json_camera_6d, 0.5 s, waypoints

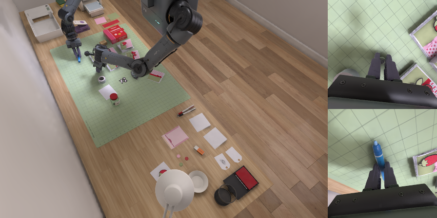R -638 -398 1495, 9 79 61, 96 -23 16, 14. L -461 -280 1423, -34 41 85, 32 -80 52, 15. Base. Camera 1066, 1 -55 -84
{"right": {"position": [-0.638, -0.398, 1.495], "rotation": [-0.267, -0.569, 0.778, 0.960, -0.229, 0.162], "gripper": 0.014}, "left": {"position": [-0.461, -0.280, 1.423], "rotation": [-0.885, -0.443, -0.141, 0.316, -0.796, 0.516], "gripper": 0.015}, "base": [0.000, 0.000, 0.000]}

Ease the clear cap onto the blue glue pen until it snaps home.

{"right": {"position": [-0.616, -0.406, 1.424], "rotation": [-0.535, -0.413, 0.737, 0.837, -0.376, 0.397], "gripper": 0.000}, "left": {"position": [-0.458, -0.302, 1.376], "rotation": [-0.879, -0.457, -0.135, 0.333, -0.792, 0.512], "gripper": 0.000}, "base": [0.000, 0.000, 0.000]}
